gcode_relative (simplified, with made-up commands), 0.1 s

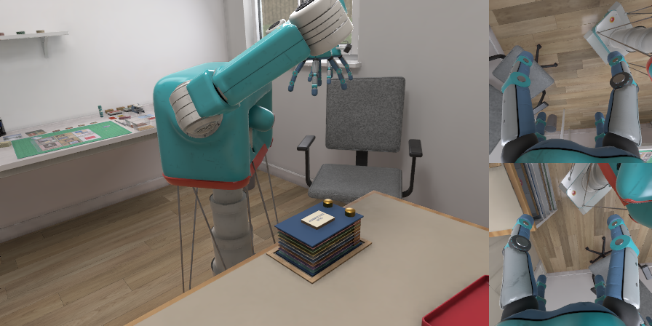R 289 15 1132, 0 0 -100, 0 100 0, 126, tips 0 -73 123, 72 0 123, 0 72 123, -72 0 123. L 307 374 1101, 0 0 -100, 0 -100 0, 126, tips 0 73 123, 73 0 123, 0 -73 123, -73 0 123. Base. Camera 373 -1012 1308, -27 89 -36, 96 26 -8

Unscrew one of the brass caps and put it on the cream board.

M100 (base) 11.1 2.1 -3.2
